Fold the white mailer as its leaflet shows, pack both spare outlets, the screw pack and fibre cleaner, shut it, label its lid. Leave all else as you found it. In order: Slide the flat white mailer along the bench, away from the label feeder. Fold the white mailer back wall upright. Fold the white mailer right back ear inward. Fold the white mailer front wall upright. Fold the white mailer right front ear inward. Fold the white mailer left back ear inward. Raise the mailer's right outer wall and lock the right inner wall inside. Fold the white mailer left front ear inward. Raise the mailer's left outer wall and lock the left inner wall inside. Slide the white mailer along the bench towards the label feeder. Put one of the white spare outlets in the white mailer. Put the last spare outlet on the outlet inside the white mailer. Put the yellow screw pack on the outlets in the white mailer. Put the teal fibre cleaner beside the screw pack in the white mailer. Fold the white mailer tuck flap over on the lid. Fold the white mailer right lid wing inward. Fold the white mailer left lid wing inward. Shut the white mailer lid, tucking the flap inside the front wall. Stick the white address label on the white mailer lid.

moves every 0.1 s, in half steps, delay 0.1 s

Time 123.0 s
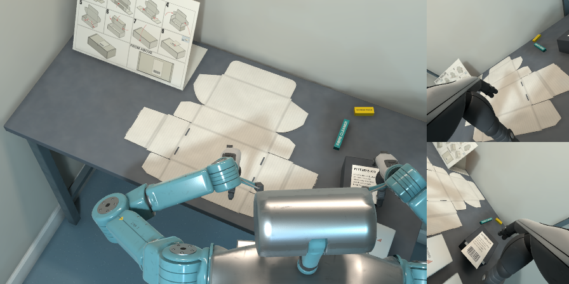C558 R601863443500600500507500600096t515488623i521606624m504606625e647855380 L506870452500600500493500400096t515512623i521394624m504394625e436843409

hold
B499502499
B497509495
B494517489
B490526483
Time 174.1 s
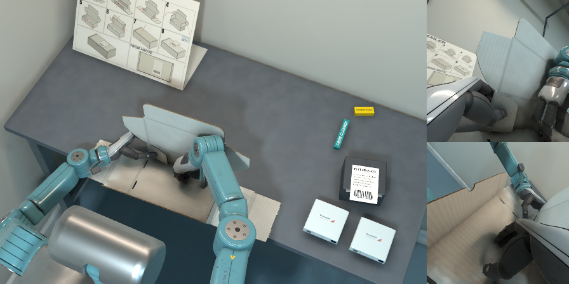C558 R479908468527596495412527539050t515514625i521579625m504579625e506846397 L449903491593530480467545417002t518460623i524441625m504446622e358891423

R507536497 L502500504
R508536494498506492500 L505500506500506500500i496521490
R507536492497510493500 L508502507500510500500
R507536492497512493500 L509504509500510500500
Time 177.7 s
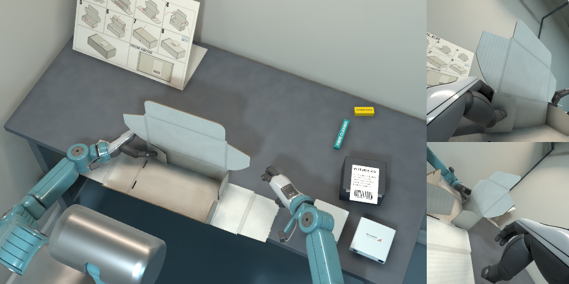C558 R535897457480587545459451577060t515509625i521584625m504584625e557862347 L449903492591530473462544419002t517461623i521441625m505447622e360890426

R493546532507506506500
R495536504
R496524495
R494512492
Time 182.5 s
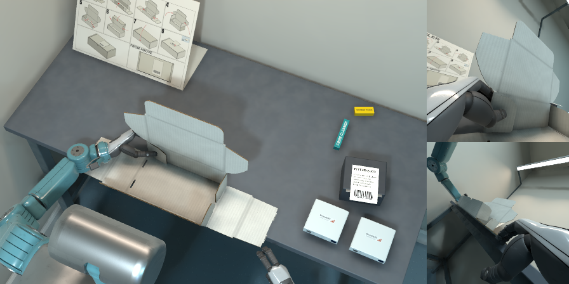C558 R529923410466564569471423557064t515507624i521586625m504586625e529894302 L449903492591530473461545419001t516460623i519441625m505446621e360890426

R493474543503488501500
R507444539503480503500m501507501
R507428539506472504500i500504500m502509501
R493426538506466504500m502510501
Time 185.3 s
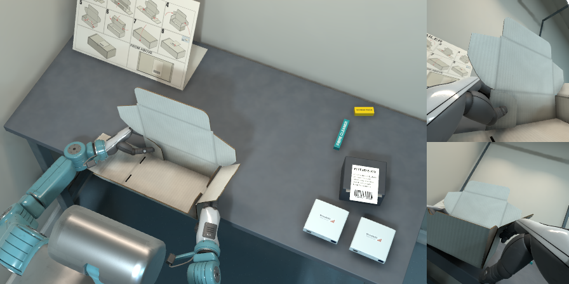C558 R486891437489572569531437571076t516506626i515600625m503593625e500907325 L447901493592529473462545419000t522456621i520439625m504445623e359889426

R487512515495488494500t501520496i505475501m501492499
R485512516493488494500t501517493i506469496m501485498
R484512514492486497500t499481501i506491500m501498501
R484512514492486497500t499477502i507494499
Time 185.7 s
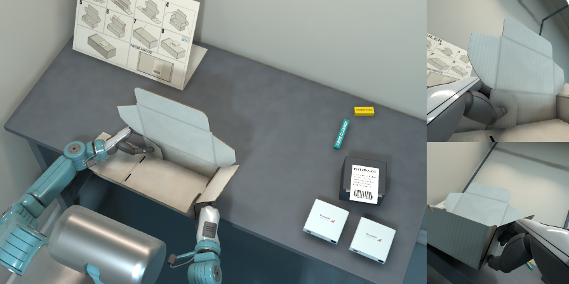C558 R487891438490570571527433569035t516534622i514587626m503581624e504907325 L447901493592529473462545419000t522456621i520439625m504445623e359889427

R485510516491488495500i507499500
R485508516494488496500
Ri508498500
Ri508499501
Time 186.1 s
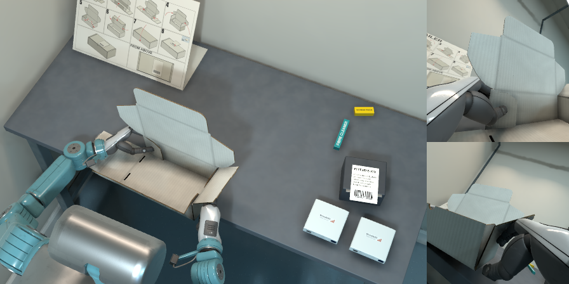C558 R487891439489570571524433570054t515513624i516582624m504582625e507906326 L446901493592530473462545419000t522455621i520439625m504445623e359889427

Ri509499501
R499502503500500500500 L499502503500500500500
Ri509499501
R498502505i507502500
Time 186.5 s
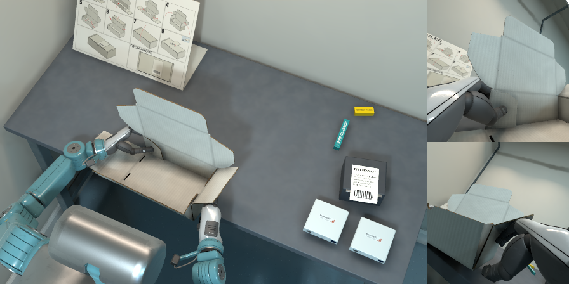C558 R487891439489569572524432569054t515512624i520579625m504583625e506906325 L446901493592529472461544419000t522455621i520439625m504445623e359889427

Lt498481490m501505497
Ri505504500
R490508507495494498500i504505501 L515508489
R482512513489488496500i503506501 L527512477503500503500
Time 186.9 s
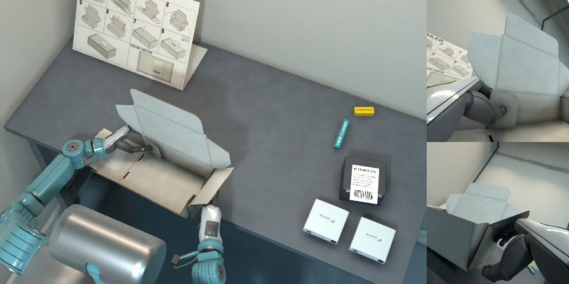C558 R488891439489569572524432569054t515512624i525578625m504583625e507906325 L445901494592529473462544419000t521455621i520439625m504444623e359889427

R478514514488486497500i502507501 L531514471
R477512513490488498500i503510500 L529514471
Ri503514500 L528514474
R482512513i504516500
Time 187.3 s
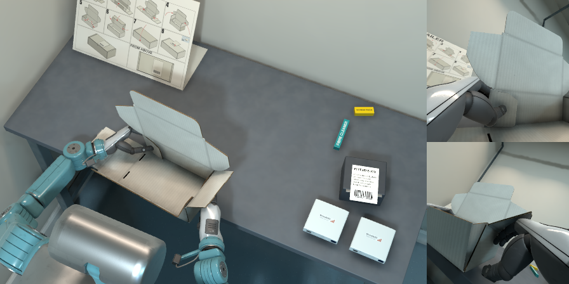C558 R487891439487571569519434572052t515512624i521574625m504583625e511905327 L446901494592529474463544418000t521454620i520438625m504443624e359889426

Ri504517501 L529514476505502502500
Ri506518501
R483508512i506519501
Ri507520500
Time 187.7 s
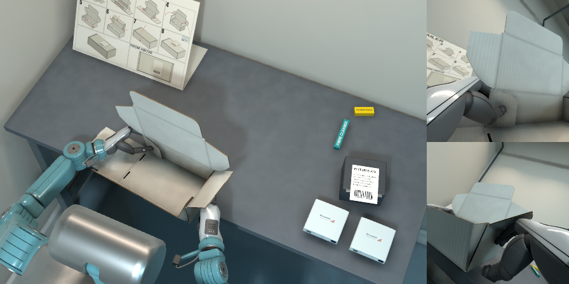C558 R486892439486571569519434572053t515512624i519576624m504583625e511905327 L446901494592529474463544419000t521454620i520438625m504443624e359890426

Ri508521500
Ri508522500e475506513
Ri509523500e458510510
Ri509524499
Ri510525499
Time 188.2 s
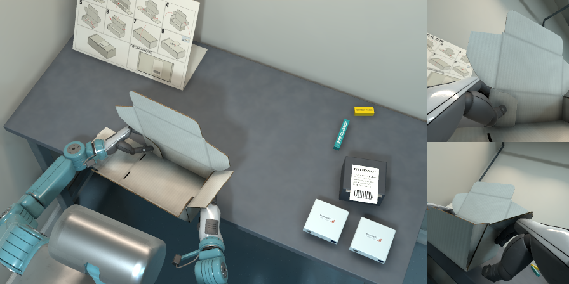C558 R487892439486572568519434573053t515512624i520577625m504583625e507906326 L446901494592529474463545419000t521454620i520438625m504443624e359890426

Ri510526499
Ri511526498
hold
R482506513497494499500i512525498
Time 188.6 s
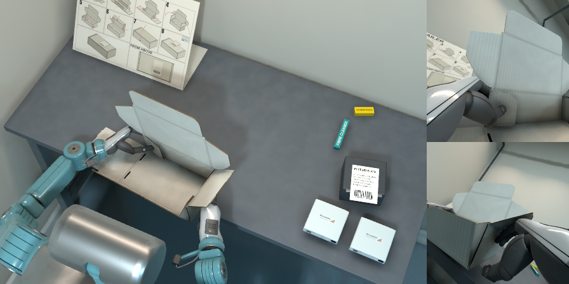C558 R487892439487572568519434573055t515512624i520580625m504583625e506907326 L446901494592529474463545418000t521454620i520437625m504443624e359890426

hold
Rt500498500i512524497m500501500
R478506501494502507500t500493500i514528495m500507500e482504508
R476508487491510515500t500497500i513524496m500502500e467506495
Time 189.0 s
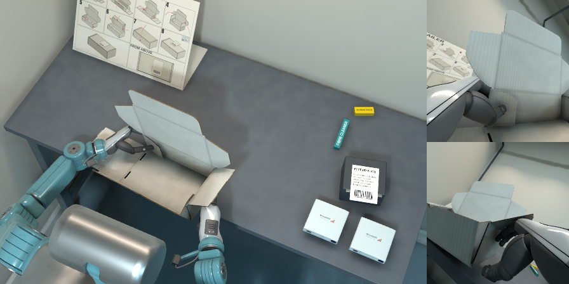C558 R487892439487572569520434572058t515511624i520585626m504583625e505907326 L446901494592529474463545418000t521453620i520437625m504442624e359890426

R489502485489500520500t500494500i514526493m500506500e506498499
R509492491489482520500t500490500i515523492m500509500e570486510
R524486496489470518500t500489500i514519492m500511500e612472515
R528484494490466518500t499500500i505503499m500498500
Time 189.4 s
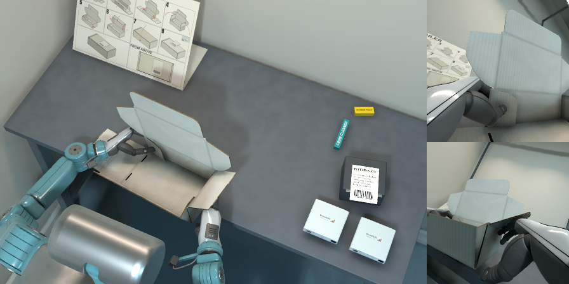C558 R487892435479572566531441575081t515504624i524609622m504590626e506907324 L448901492592529473462545419000t522453620i520438625m504443624e360890426

R537486490494468511500t500505500i496479505m500496500
R548490489501472502500t500505500i494483504
R559494489506476495500t500503500i496489501m500497500
R562502487509478491500t500503500i498492500m500496500 Lt496484492m500506498
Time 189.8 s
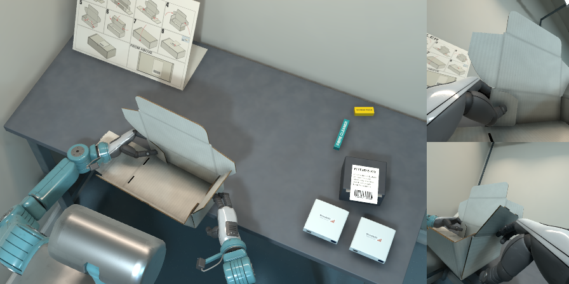C558 R494889433460572557519446582075t515503624i523596626m504591626e529898323 L450903491591530473461545420000t522454620i520438625m504443624e360891425

R559508484513480485500t500503500i499499500m500499499 Lm500504498
R552514485515482480500t501513500i500494501m500497500 Lt497482491i500522491m500504498
R534512489510488484500t501524498i500488500m500493499e559430484
R515504495t501527496i500483500m500490499e540448497
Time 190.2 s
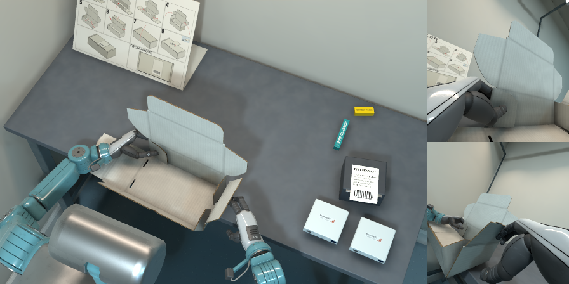C558 R506890430459571557501438578066t515508625i521591626m504588625e547882316 L450903491591531473461545420000t522454620i520438626m504445623e360891425

Rt499491500i500500499m500501500e527462505
R500500500t499482501e521470508
Re519474507
R505504498503496497500t500496500i500500499m500498500e520468506
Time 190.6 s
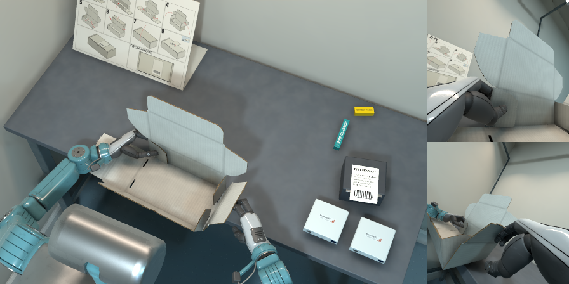C558 R508891429460572557497437577054t515515624i521583626m504584625e554873316 L450903491591531473461545420000t523454620i521438626m504445623e360891425

R521508493510488489500t500497500i500501500m500501500e528448503
R531514490515480484500m500501500
R531512495516474486500
R524510500516470491500
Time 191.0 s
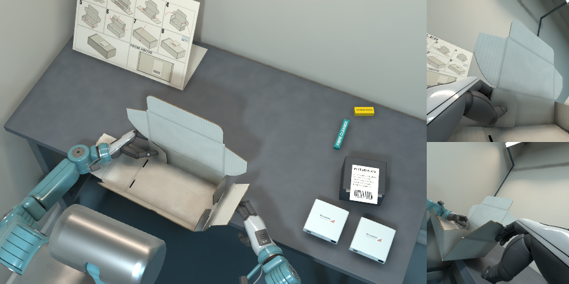C558 R512892428460571559487432572062t515508624i521585625m504586625e560863317 L450903491591531473461545420000t523454620i521438626m504445623e360891425

R521510502515468493500
R522514499515468493500
R529520496515470493500
R528522494515474495500
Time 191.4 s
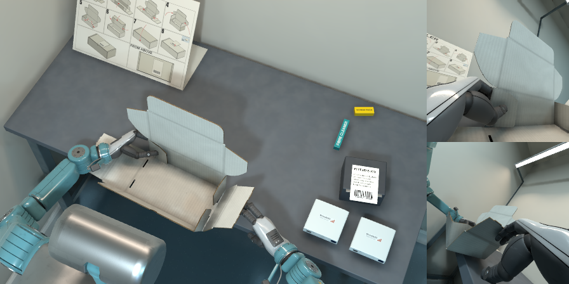C558 R517894428452566557468426559064t515508624i521586626m504586625e564852325 L450903491591531473461545420000t523454620i521438626m504445623e360891425

R518514496
R504506498502496499500 Lt495481491m500503500
hold
hold
